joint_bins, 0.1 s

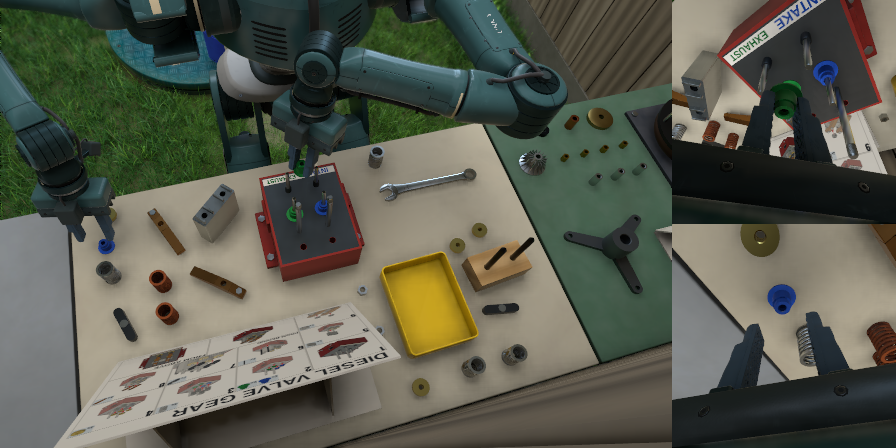R joints 84 115 -107 136 -115 61 -141, 255 -436 59, 24 -5 -97, 21 98 0, 41. L joints 90 9 -85 127 -101 90 -110, 275 -53 172, 18 -18 -97, 74 67 1, 19. Torso joints 394. Base. Camera 711 -156 881, -40 16 -90, 28 96 5

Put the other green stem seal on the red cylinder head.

128 128 128 128 128 128 128 94 128 124 127 126 127 127 128 16 128 128 128 128
